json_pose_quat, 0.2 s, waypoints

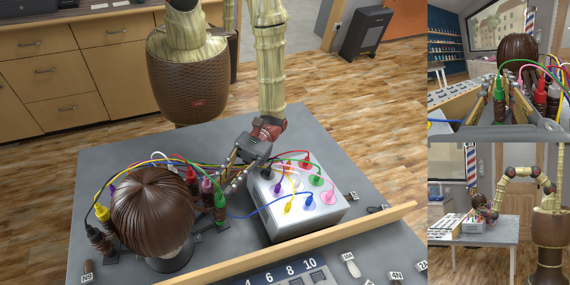R 723 -30 165, 67 -74 5, -74 -67 1, 22. Base. Camera 1037 -116 674, -66 14 -74, 23 97 -2
{"arm": {"position": [0.723, -0.030, 0.165], "rotation": [0.297, 0.634, -0.275, 0.660], "gripper": 0.022}, "base": [0.000, 0.000, 0.000]}

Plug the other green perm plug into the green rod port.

{"arm": {"position": [0.697, -0.014, 0.165], "rotation": [0.293, 0.634, -0.274, 0.661]}}
